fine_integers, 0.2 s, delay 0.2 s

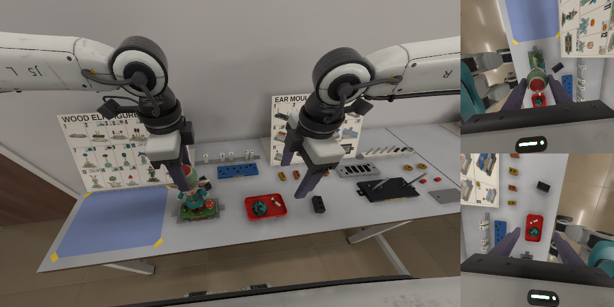R 361 -193 968, 0 -5 -100, -100 -3 0, 90. L 382 89 982, 0 0 -100, 100 4 0, 58. Base. Head -5 48. Camera 148 -7 1316, 67 -6 -74, -9 -100 0
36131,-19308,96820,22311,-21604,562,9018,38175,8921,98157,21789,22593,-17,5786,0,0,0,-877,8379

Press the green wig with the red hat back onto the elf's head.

36134,-19297,96820,22300,-21601,566,9018,38194,8942,96553,21787,22601,-23,4788,2,0,0,-876,8376
